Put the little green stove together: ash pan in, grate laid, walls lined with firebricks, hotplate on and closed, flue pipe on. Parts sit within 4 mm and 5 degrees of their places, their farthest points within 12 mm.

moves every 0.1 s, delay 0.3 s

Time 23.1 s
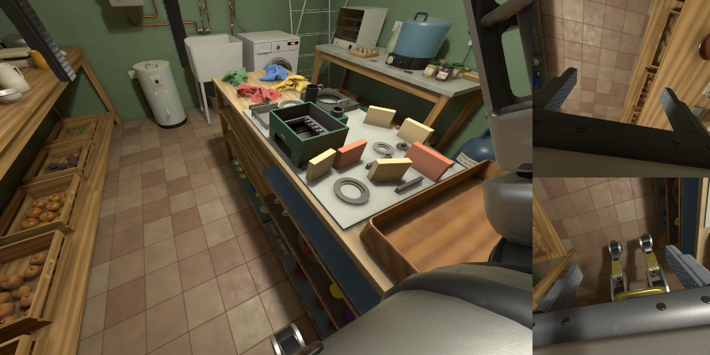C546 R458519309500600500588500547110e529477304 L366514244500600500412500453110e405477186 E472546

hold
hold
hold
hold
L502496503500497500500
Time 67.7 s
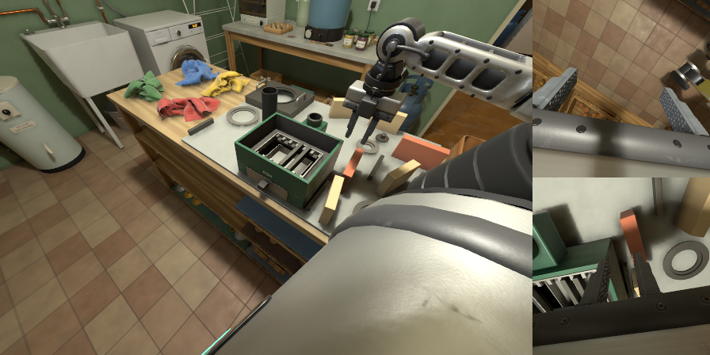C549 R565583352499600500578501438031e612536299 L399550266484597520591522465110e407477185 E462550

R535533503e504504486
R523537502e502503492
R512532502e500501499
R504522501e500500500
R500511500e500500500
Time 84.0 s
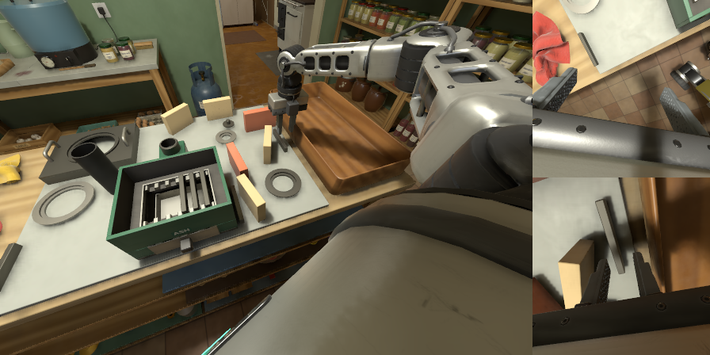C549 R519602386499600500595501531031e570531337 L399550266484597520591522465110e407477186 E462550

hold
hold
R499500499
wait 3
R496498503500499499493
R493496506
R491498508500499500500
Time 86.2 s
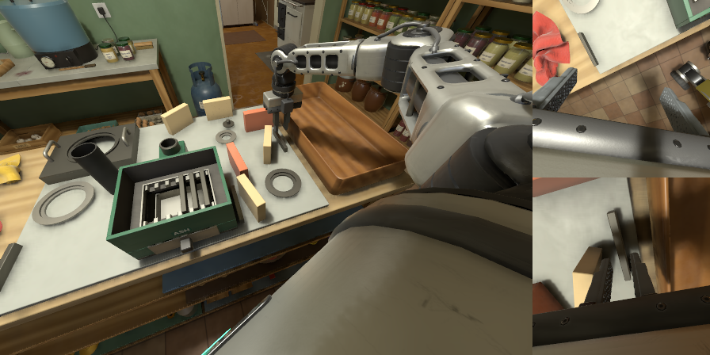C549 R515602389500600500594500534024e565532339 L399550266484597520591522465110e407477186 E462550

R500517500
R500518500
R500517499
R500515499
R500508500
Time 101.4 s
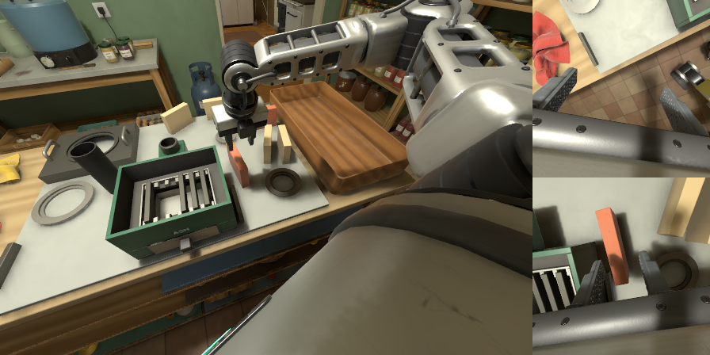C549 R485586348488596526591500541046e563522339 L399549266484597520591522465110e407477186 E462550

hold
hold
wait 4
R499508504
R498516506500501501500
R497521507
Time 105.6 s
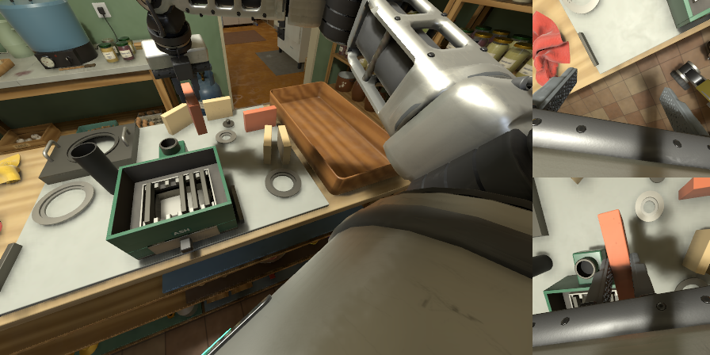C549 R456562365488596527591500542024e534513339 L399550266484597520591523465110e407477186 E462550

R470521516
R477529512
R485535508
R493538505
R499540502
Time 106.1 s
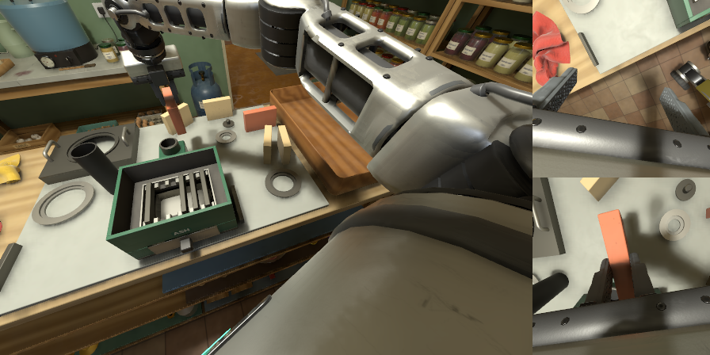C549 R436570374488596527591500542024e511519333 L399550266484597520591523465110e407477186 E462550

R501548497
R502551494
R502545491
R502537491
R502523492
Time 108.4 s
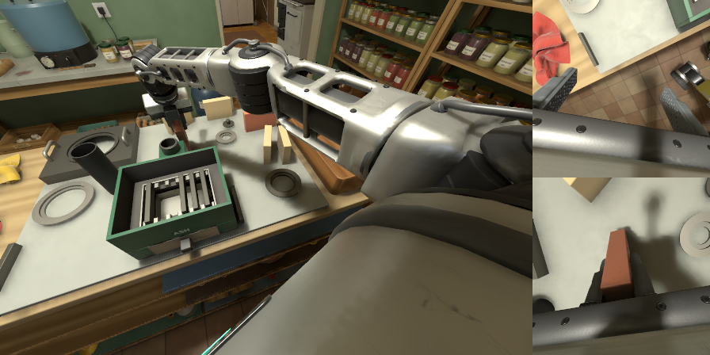C549 R434594380488596526592501540024e501534327 L399550266484597520591522465110e407477186 E462550

R534505491485516496500
R531507487485516496500
R527508486487515496500
R519510489491510497500
R509511493495505498500
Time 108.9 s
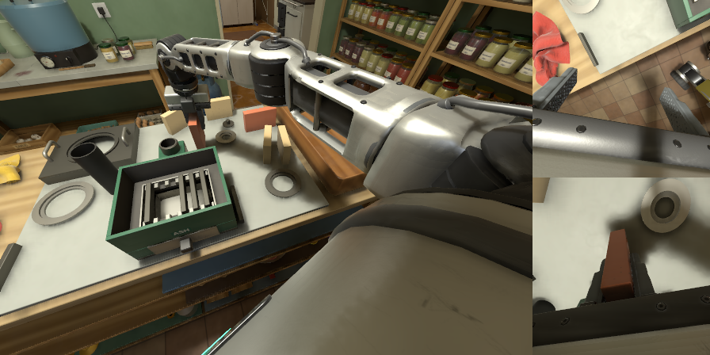C549 R450595379496600506599504516024e509534332 L399550266484597520591522465110e407477186 E462550

R503510497
R501507499
R500503500
R500500500
hold
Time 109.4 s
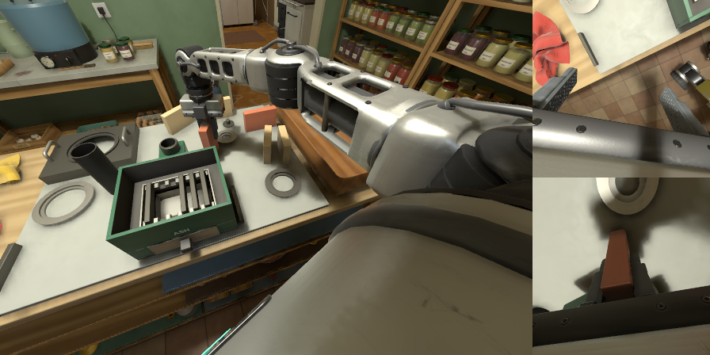C549 R458601375500600492600500499024e514537334 L399550266484597520591522465110e407477185 E462550

hold
R500501499500500500518
hold
hold
hold
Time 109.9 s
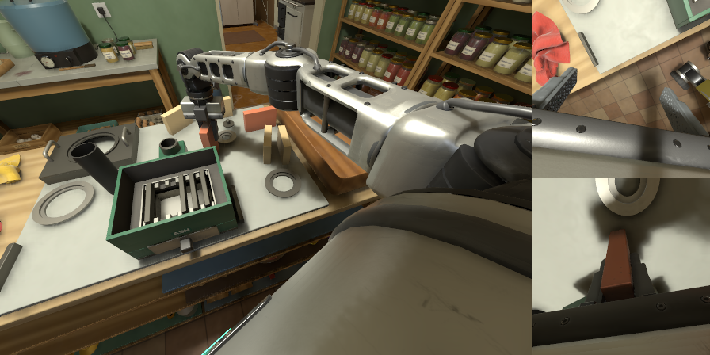C549 R458602375500600492600500499028e514537334 L399550266484597520591522465110e407477186 E462550

R500499499503500500500
R500498497509500500500
R501496494516500500500
R501495490522500500500
R500493488526500500500
R499492486528500500500
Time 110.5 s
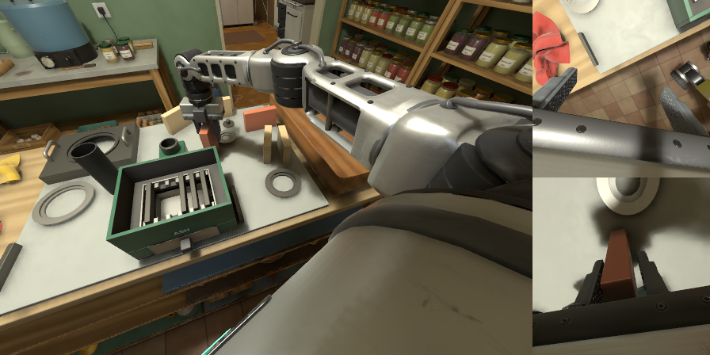C549 R458602374500600498600500499042e518536336 L399550266484597520591522465110e407477186 E462550

R499491486528500500500
R499491486528500500500
R499491487526501500500
R499492490521501500500
R500494493514500500460
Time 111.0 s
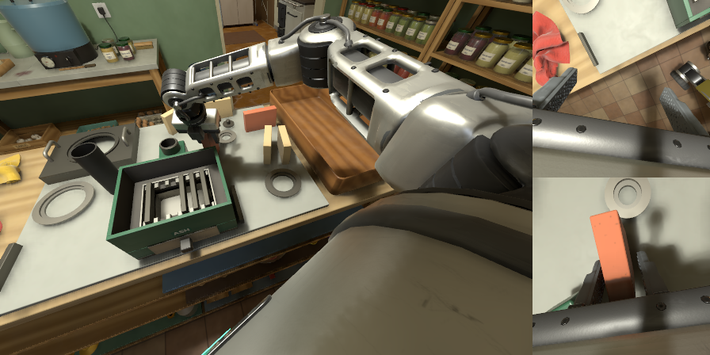C549 R458598368501590544600500499042e527529339 L399550266484597520591522465110e407477186 E462550

R500497497506500500460
R500499499501500500466
hold
hold
hold
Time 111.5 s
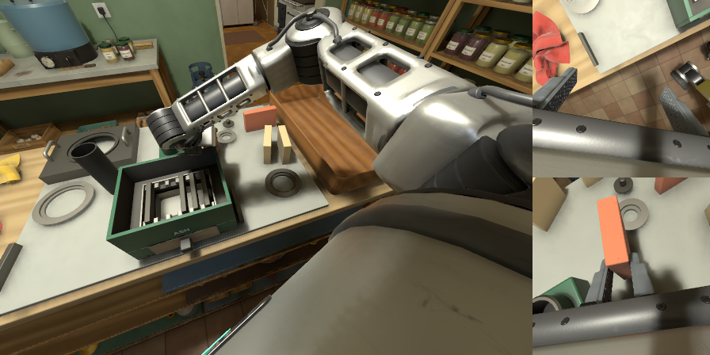C549 R458594364501571571600500499023e523527338 L399550266484597520591522465110e407477186 E462550

R500490500
R500478500
R499465502500501503500
R498460502499503505500
R497459504497505509500
R495462505495506513500e514484501
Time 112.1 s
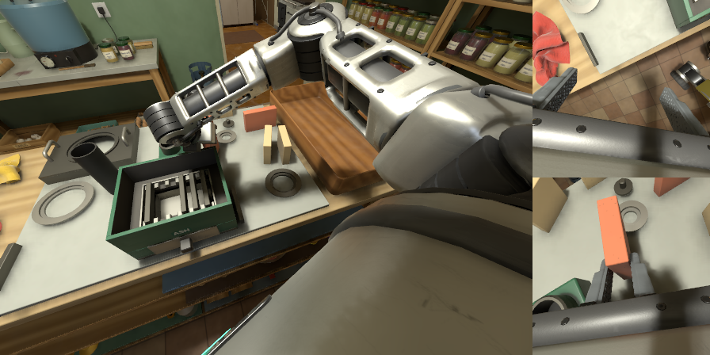C549 R458590363501572570600500499024e524525338 L399550266484597520591522465110e407477185 E462550

R494468506494508516500e515487501
R494474507492509518500
R494481507491510518500
R494485508491511517500
R494490507491510517500
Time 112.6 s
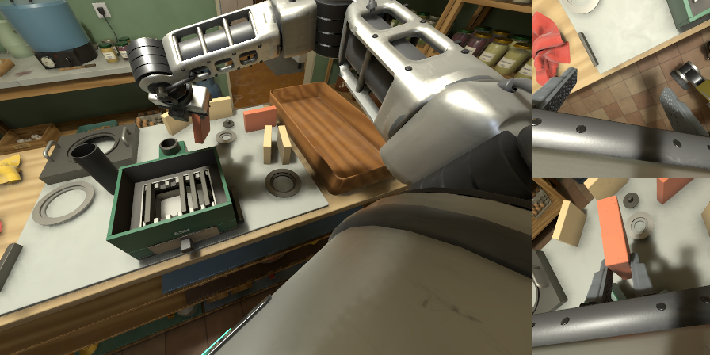C549 R456571366493577564598518488024e531516339 L399550266484597520591523465110e407477186 E462550

R494492507490510517500
R494493507489510516500
R494494507489511515500
R494496507489511515500
R494498507488511515500
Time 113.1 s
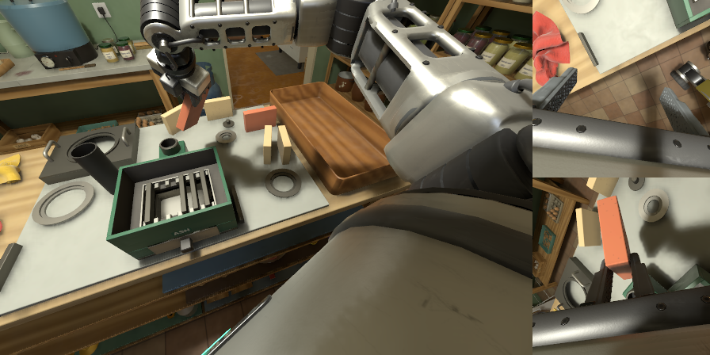C549 R453565370478583551583543465024e537518340 L399550266484597520591522465110e407477186 E462550

R494498507488511515500
R494499507488511514500
R494499507487511514500
R494501507486511513500
R495502507486510513500
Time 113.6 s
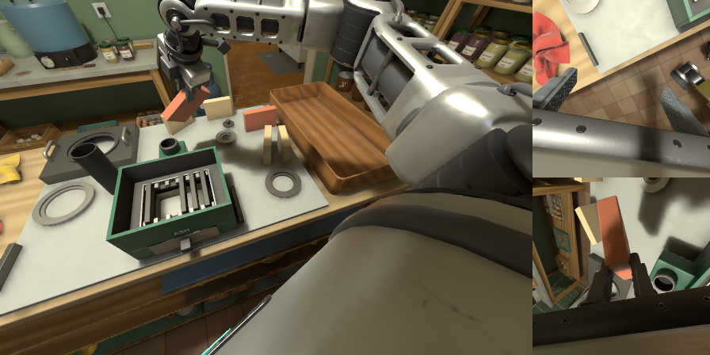C549 R450563373465585538562552441024e541522341 L399550266484597520591522465110e407477186 E462550

R495504507485510512500
R495506507485511512500
R494507507485510512500
R494511507484510511500
R494515507483510511500
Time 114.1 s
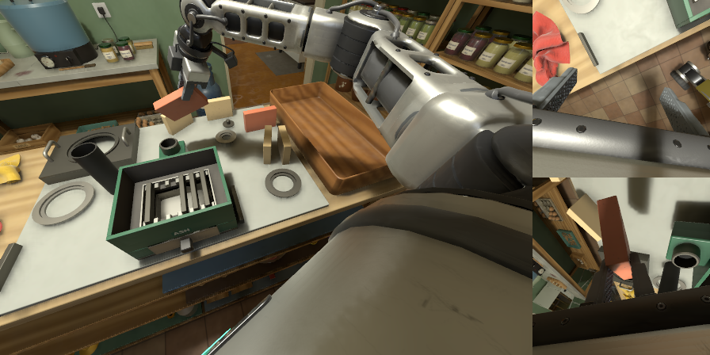C549 R447565378449583523533543416024e542528341 L399550266484597520591522465110e407477186 E462550

R494522506483510510500
R495527506484509510500
R496533505487507508500
R498536505490506506500
R498537503493504504500
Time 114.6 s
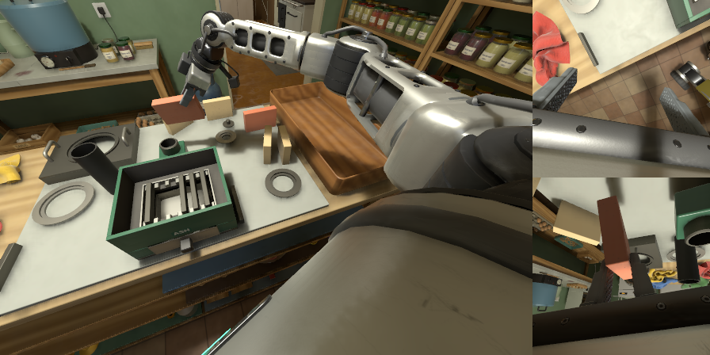C549 R443573381436576509509519402024e541536341 L399550266484597520591522465110e407477186 E462550

R499536501495502502500
R499530500
R500522500
R501512500500500501500
R500504500
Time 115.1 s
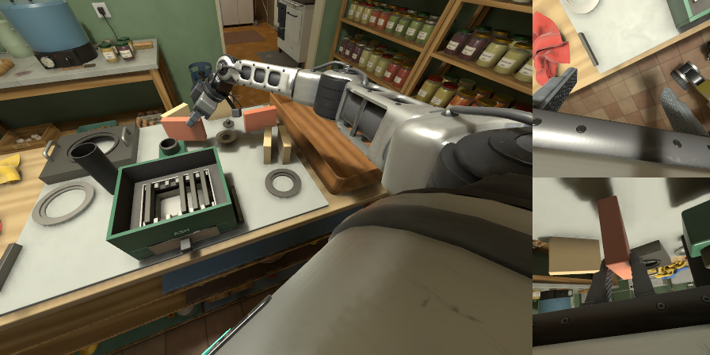C549 R442593384430571502499501400024e538548339 L399550266484597520591522465110e407477186 E462550

hold
hold
R500501500500500500510
hold
hold
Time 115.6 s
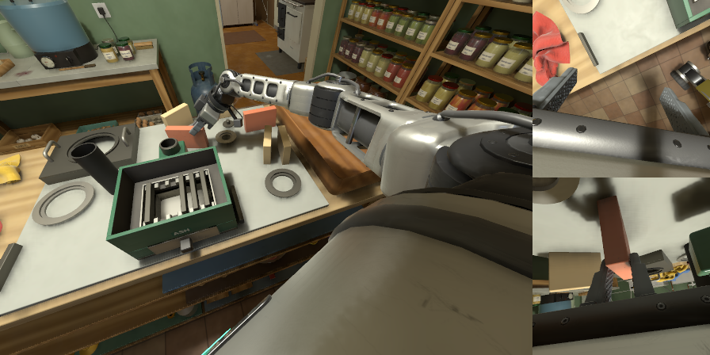C549 R441599384429571501499500400024e536551338 L399550266484597520591523465110e407477186 E462550

hold
R502499500
R508493499
R516485499
R527476494500499499500
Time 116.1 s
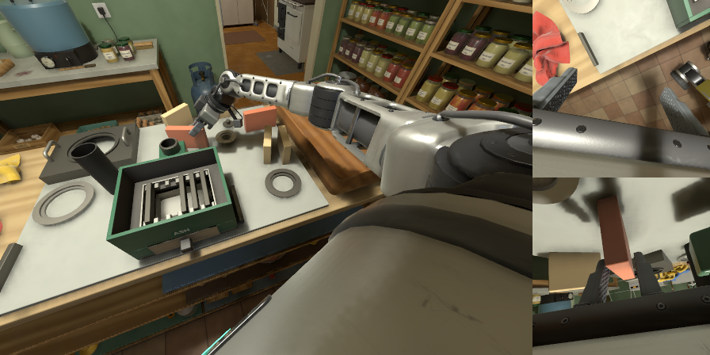C549 R441600384429570501499500400034e536551338 L399550266484597520591522465110e407477186 E462550

R535471487501499497466
R538474476502498495500e548477501
R536480465502496493500e544477498
R533487457501495490500e537483495
R530492453501495489500
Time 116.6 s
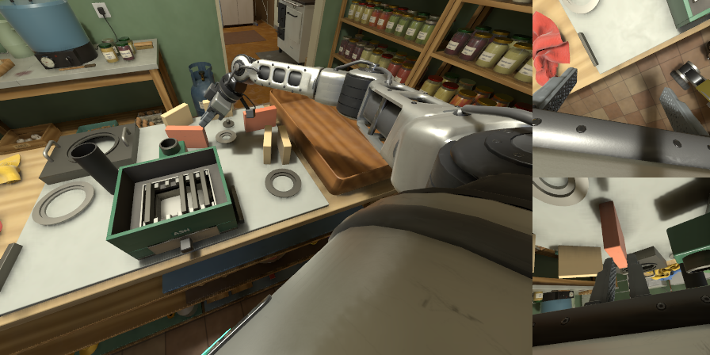C549 R452590381430572501499501400016e550546340 L399550266484597520591522465110e407477186 E462550

R527495450502494489500
R526498448502494489500
R525499448501494488500
R525499449501493488500
R526498449501493488500
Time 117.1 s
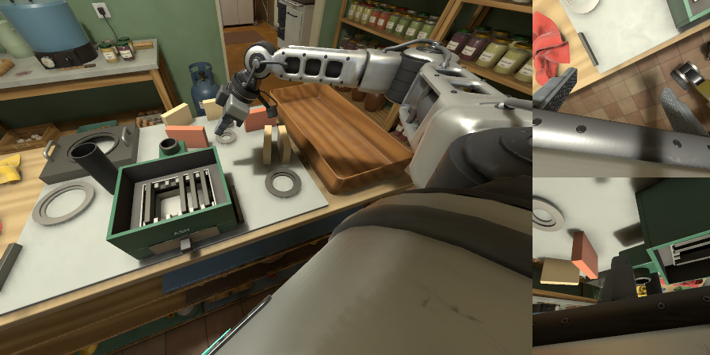C549 R471583356445583499509505401000e569538337 L399550266484597520591522465110e407477186 E462550

R526499448501494489500
R525501448501493489500e503492499
R523506448500493489500
R519517451500494489500
R515528456500494490500
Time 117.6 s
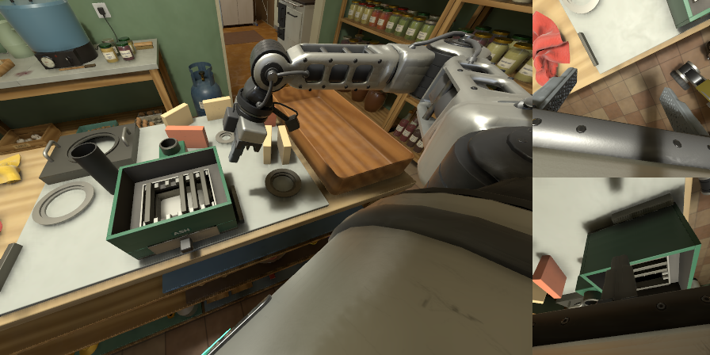C549 R484582329463593497521505402000e576534334 L399550266484597520591522465110e407477186 E462550

R507538466499496493500
R501543477499497496500
R498538487
R497527494500499499500
R498514498
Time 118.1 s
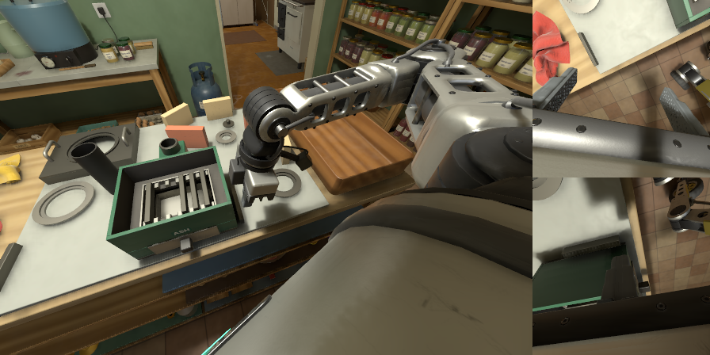C549 R492596306479598494530501405000e571537336 L399550266484597520591523465110e407477186 E462550

hold
hold
hold
R497509500500501500500
R495518500
R495521499
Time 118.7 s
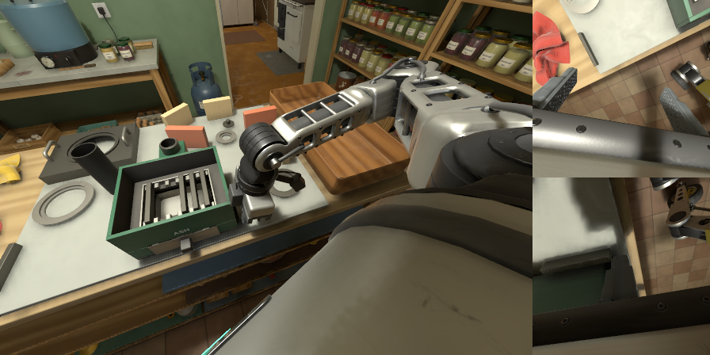C549 R491605304480598494532500405000e567543337 L399550266484597520591523465110e407477186 E462550

R496518500
R496511504
R496505509
R496501512e500495501
R496500515
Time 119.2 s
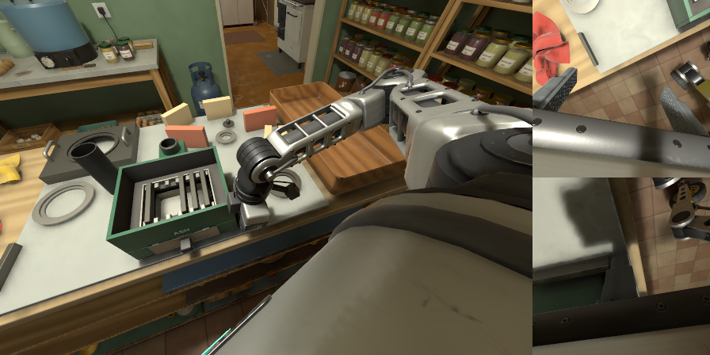C549 R489613304480598494531500405000e564547337 L399550266484597520591522465110e407477186 E462550

R494500518
R493500520
R493500522
R492500524
R492499524
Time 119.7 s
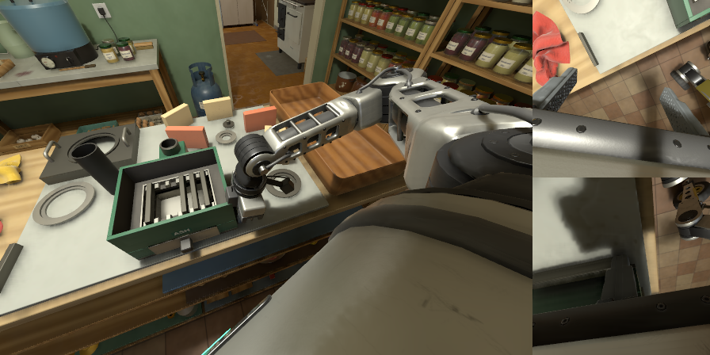C549 R486615310480598494531500405000e564546337 L399550266484597520591523465110e407477186 E462550

R492499524
R492500524
R492500524
R492500524
R492500523
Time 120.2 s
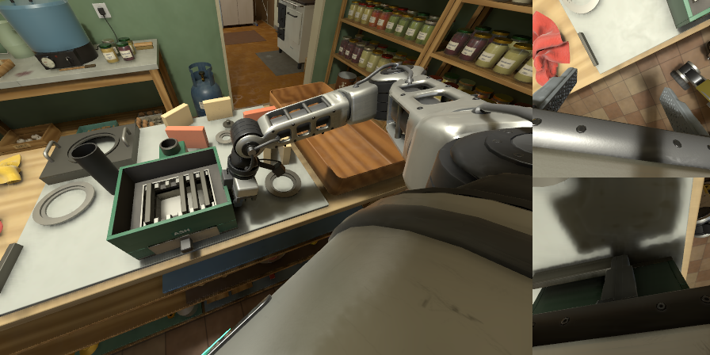C549 R483615321480598494531500405000e563545338 L399550266484597520591522465110e407477186 E462550

R493500523
R493499522
R495500516
R497500507
hold
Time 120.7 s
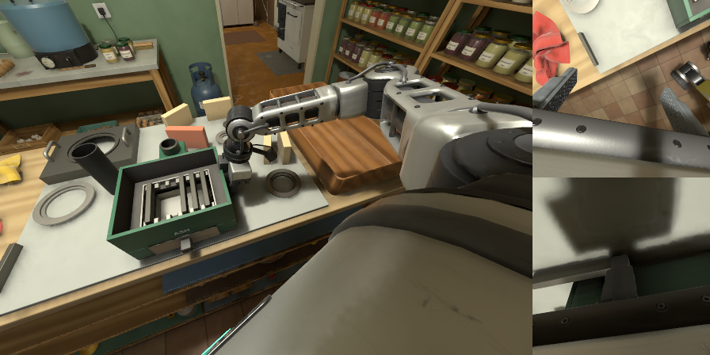C549 R479615333480598494531500405000e560545339 L399550266484597520591523465110e407477186 E462550

R500500501
hold
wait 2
R502490501e503492501
R505477502
R507463503500498500500
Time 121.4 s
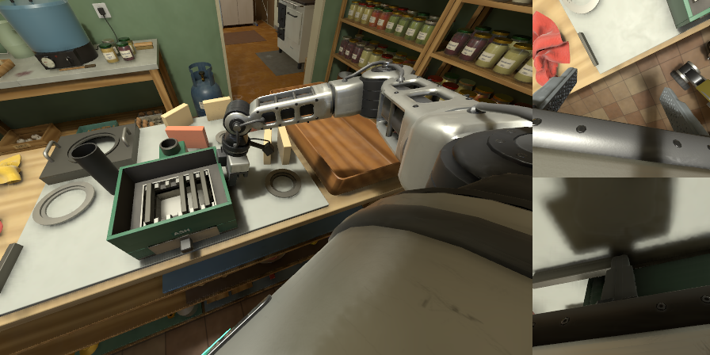C549 R477615339480598494531500405000e558545339 L399550266484597520591522465110e407477186 E462550

R508454505500494500532
R505452509501486499500
R502456513502477497500
R498467515502472497500
R495479515502470498500
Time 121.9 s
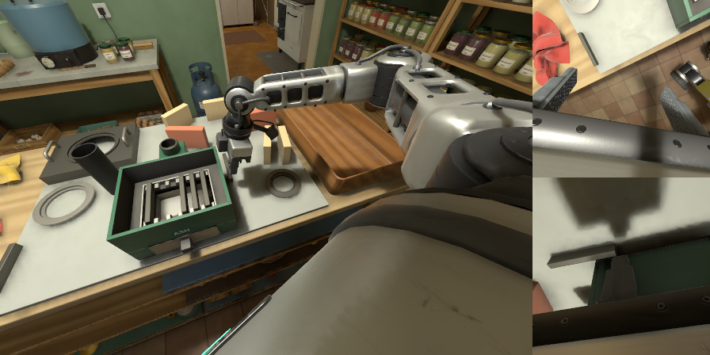C549 R480600341480598493535501406002e562538339 L399550266484597520591522465110e407477186 E462550

R493489515501469498500
R492493515501469498500
R491498515500469498500
R491501514500468499500
R491503514499468499500
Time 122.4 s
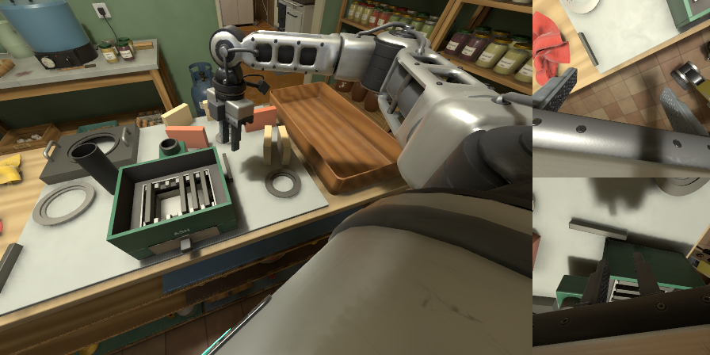C549 R478585348488599489575501434032e556533341 L399550266484597520591523465110e407477186 E462550

R491506513499469500500
R491510512498470500500
R492516510498471500500
R493527507498473501500
R495536504498476501500
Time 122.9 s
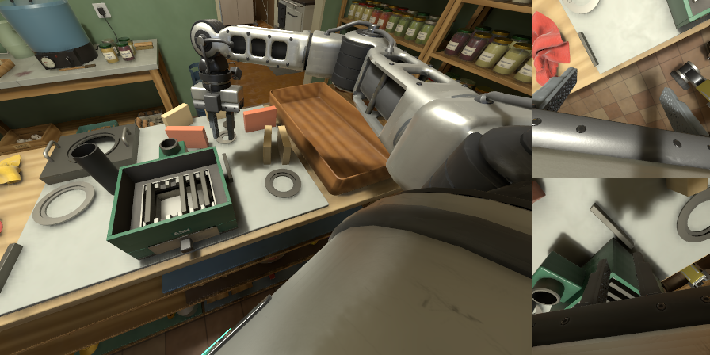C549 R474585356498599483599499486032e543533341 L399550266484597520591523465110e407477186 E462550

R498534500498485500500
R500526498499493500500
R501514498
hold
hold
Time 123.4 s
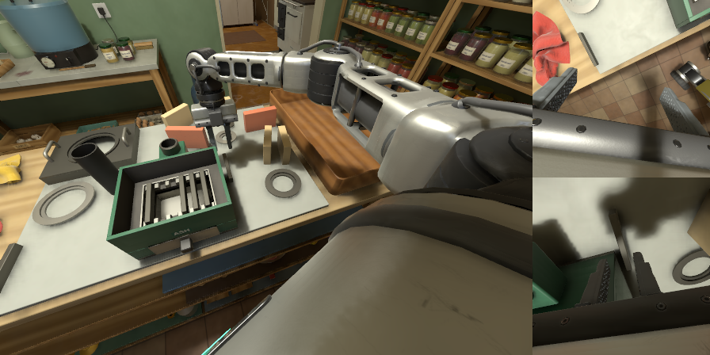C549 R471599359506598480595500530032e533539340 L399550266484597520591523465110e407477186 E462550

hold
R501507498e503499500
R502515496501500500500
R502521495
R502523495
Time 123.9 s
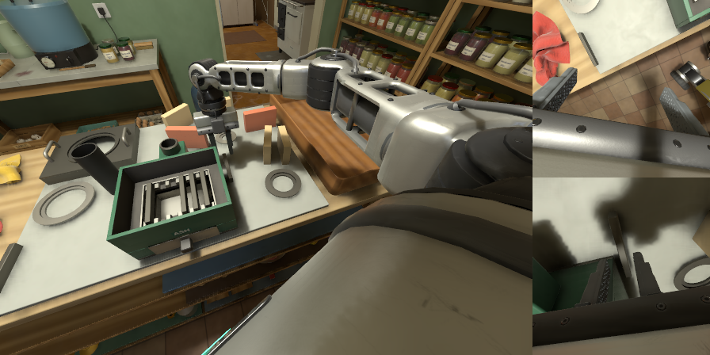C549 R471603358506598480595500532032e533541340 L399550266484597520591522465110e407477186 E462550

R501520496
R501514497
R501507499
R500503500
hold
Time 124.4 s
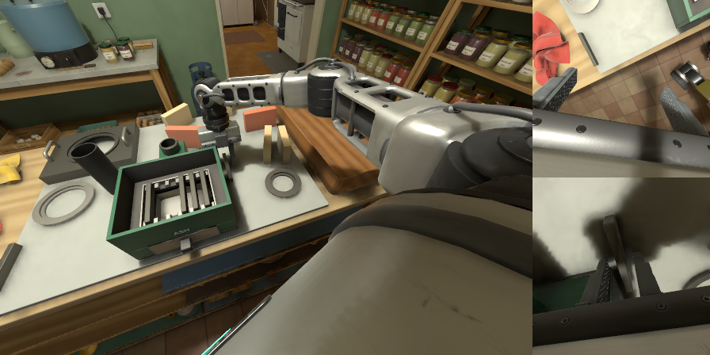C549 R472613356506598481595500532032e533544339 L399550266484597520591522465110e407477186 E462550

R500500500500499500468
hold
R500500500500500500500
hold
hold
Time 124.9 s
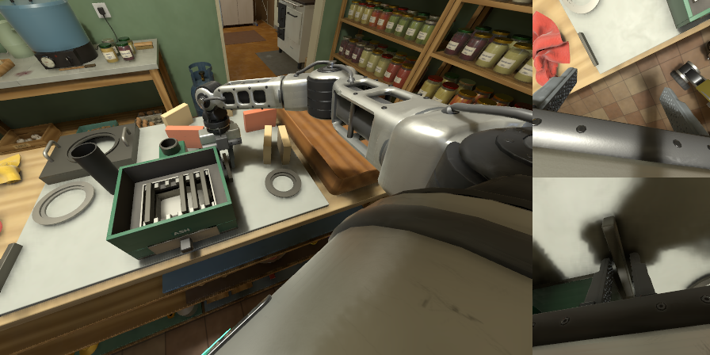C549 R472615356507598481595500532024e533545339 L399550266484597520591522465110e407477186 E462550

hold
R500490500
R500479500
R500465500
R500455499
R498449498
R497449496
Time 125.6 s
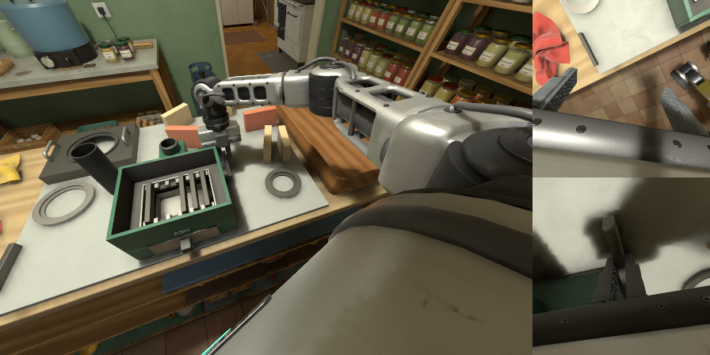C549 R472611355506598481595500532011e534543340 L399550266484597520591522465110e407477186 E462550

R494451491
R489454485
R481463477
R476475469
R472490463
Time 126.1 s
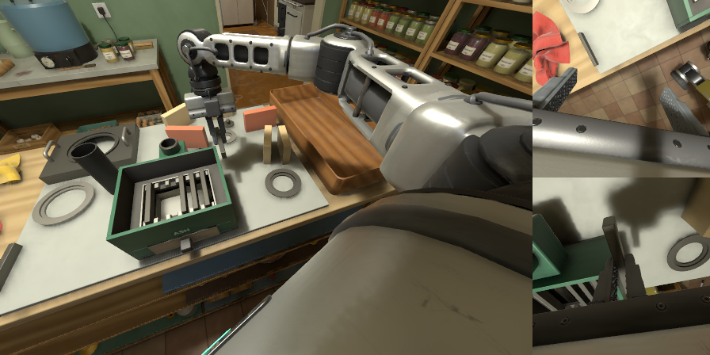C549 R470585354506598481595500532011e535533341 L399550266484597520591522465110e407477186 E462550

R470501461
R469509461
R469513461500499500500
R470516461e472505490
R471518463e473505488
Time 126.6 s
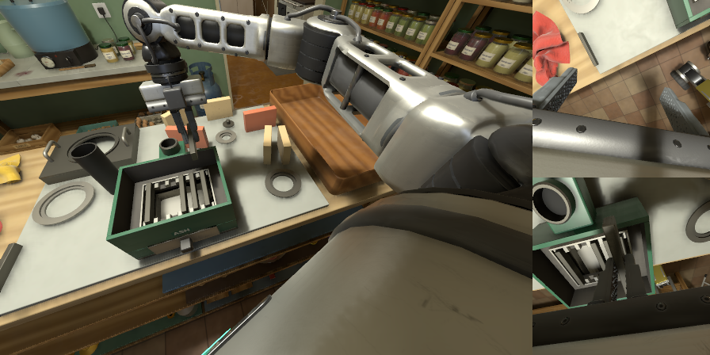C549 R459574339507598481595500532011e525528339 L399550266484597520591522465110e407477186 E462550

R476519469
R482520477
R490519488
R497516496
R500509500
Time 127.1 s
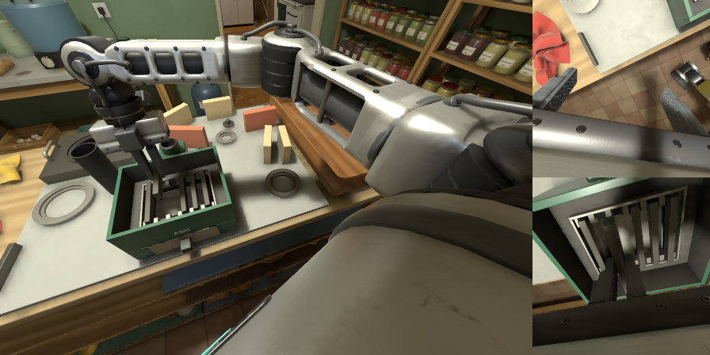C549 R442584317507598481594499533011e510532333 L399550266484597520591522465110e407477186 E462550

hold
R500500500
hold
R500500500
R500506500499499500500
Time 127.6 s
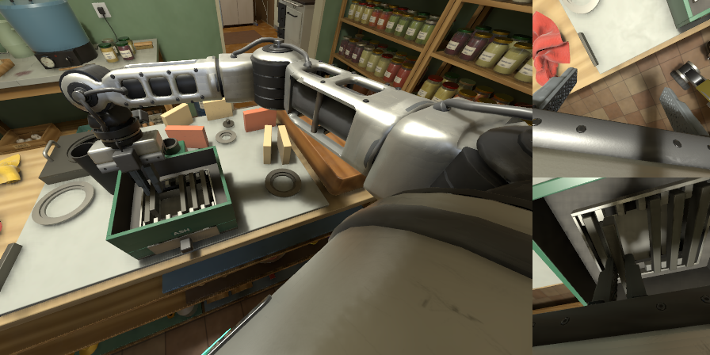C549 R440591314507598481594500533011e508535332 L399550266484597520591522465110e407477186 E462550

R500513500
R500516500
R500516499500500501500
R500513499
R500509500
R500504501
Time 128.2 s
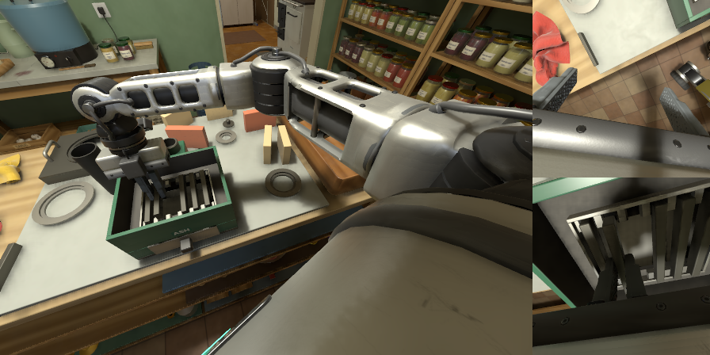C549 R440596314507598480594500534011e508538331 L399550266484597520591522465110e407477186 E462550

R501501500
hold
hold
R500501500500500500510
R500501500500500500506
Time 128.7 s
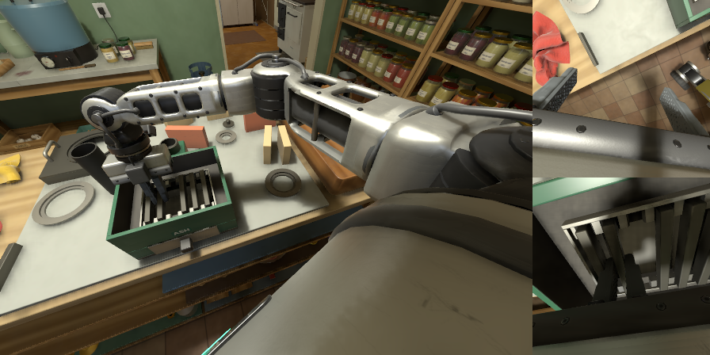C549 R440599314506598480594501534011e508540331 L399550266484597520591522465110e407477186 E462550

hold
hold
R500498500
R499491502
R500481504
R505473507502501500500
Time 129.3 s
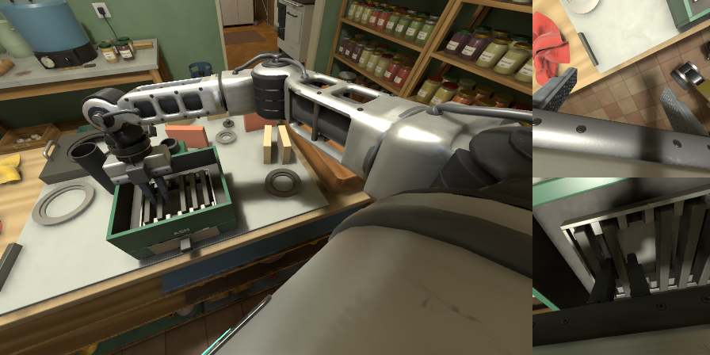C549 R440600314506598480594501534017e508540331 L399550266484597520591522465110e407477186 E462550

R511468510503503501500
R521466514505505502500
R530465516507506503500
R536466517508507503500
R538467517508508503500
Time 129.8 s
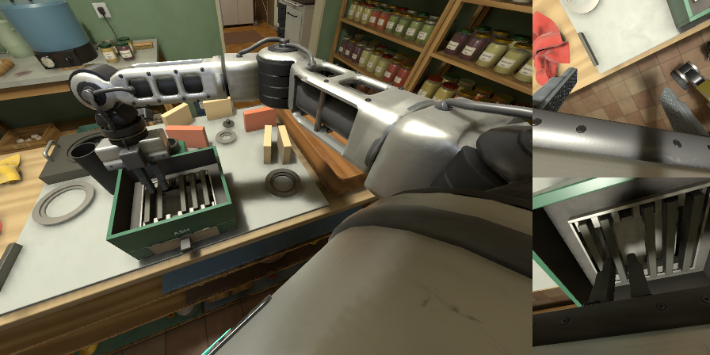C549 R442589317505598483595501532017e511534333 L399550266484597520591522465110e407477186 E462550

R538469517508508504500
R538469517508508504500
R539469517507508504500
R539469517507508504500
R539469517508508505500
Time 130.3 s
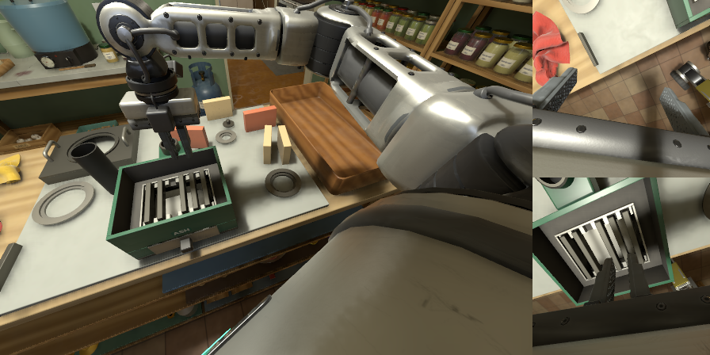C549 R460571326497600497598504519017e532525340 L399550266484597520591522465110e407477186 E462550

R538471517508508505500
R537475516507507505500e541493492
R533480514506506504500e537495491
R524490510504505503500
R515499507503503502500
